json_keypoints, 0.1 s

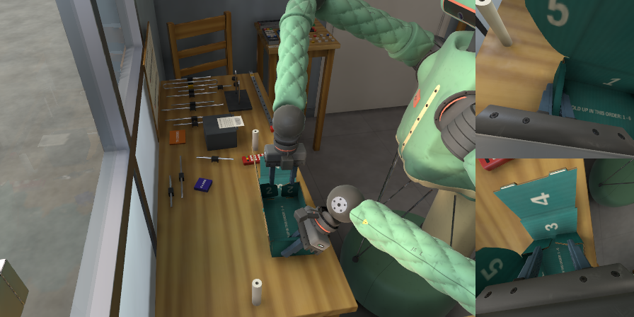R 573 330 855, 3 1 -100, -97 -25 -3, 50. L 542 541 805, 61 16 -77, 25 -97 0, 10. Camera 550 1138 1601, 15 -76 -64, -98 -17 -2
{"right": {"points": [570.3, 328.4, 974.5, 606.9, 338.8, 855.5, 539.7, 321.2, 853.6]}, "left": {"points": [468.6, 521.7, 897.4, 545.9, 526.2, 804.6, 538.5, 554.9, 804.5]}}

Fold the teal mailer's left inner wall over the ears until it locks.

{"right": {"points": [569.2, 327.7, 964.5, 607.6, 337.6, 845.9, 539.7, 319.5, 843.3]}, "left": {"points": [467.4, 519.4, 878.2, 548.7, 526.3, 789.1, 541.5, 553.5, 789.0]}}
